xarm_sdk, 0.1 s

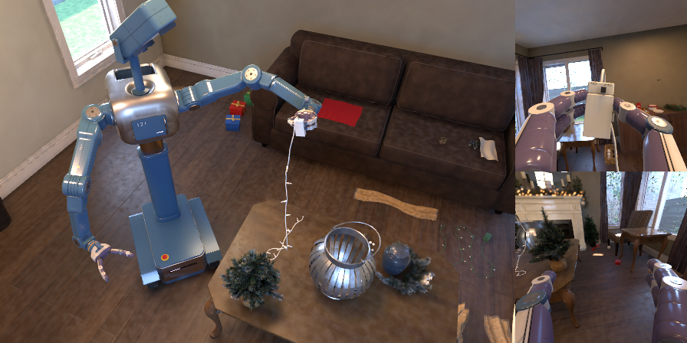R 570 -297 805, 81 56 -16, 57 -82 3, 126, tips 0 -75 146, 12 74 147, -12 74 147. L 628 534 1431, 71 -64 29, -63 -76 -16, 31, tips 0 22 145, 12 -26 147, -12 -27 146. Camera 1674 -82 2342, -66 28 -70, 37 93 2
right.set_servo_cartesian([570.0, -296.7, 805.4, 169.5, -80.8, 45.2])
right.set_gripper_position(850)
right.move_thumb(0.0, -74.9, 145.6)
right.move_index(11.5, 73.6, 146.7)
right.move_middle(-11.5, 73.6, 146.7)
left.set_servo_cartesian([627.8, 534.5, 1430.6, -27.9, -70.6, 167.2])
left.set_gripper_position(210)
left.move_thumb(0.0, 22.0, 144.9)
left.move_index(11.5, -25.5, 146.5)
left.move_middle(-11.5, -27.0, 145.5)

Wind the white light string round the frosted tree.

right.set_servo_cartesian([569.9, -296.9, 805.2, 169.2, -80.8, 45.6])
left.set_servo_cartesian([651.2, 532.6, 1479.3, -20.3, -68.1, 165.7])
left.set_gripper_position(113)
left.move_thumb(0.0, 2.1, 137.0)
left.move_index(11.5, -3.7, 139.5)
left.move_middle(-11.5, -16.5, 142.8)
